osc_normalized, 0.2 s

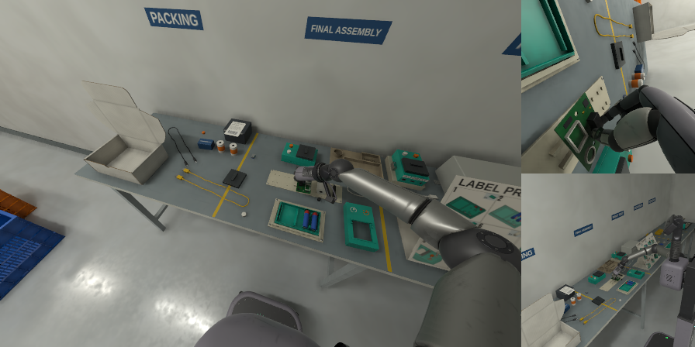R 575 -5 69, 42 1 -91, -2 100 0, 2, tips 12 28 104, 13 48 106, 6 36 55, -8 34 50. Base. Camera 125 22 622, 61 19 -77, 30 -95 0

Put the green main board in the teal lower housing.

[-0.279, -0.113, 0.014, 0.000, -0.001, -0.007, 1.00, 0.000, 0.000, 0.000, 0.000, 0.000, 0.000, 0.000, 0.000, 0.000, 0.000, 0.000, 0.000, 0.000, 0.000, 0.000]
